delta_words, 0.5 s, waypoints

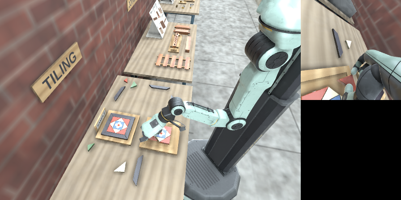R -1 845 496, -12 97 21, -87 0 -50, 18, tips 22 30 130, 23 80 130, 8 54 76, -13 51 68. Base. Camera 894, 0 74 68, 100 0 0

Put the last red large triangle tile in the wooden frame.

R right 9 down 10 away 4 cw 3 close 15t500507497i502491496m500500501r500500500 B500500500
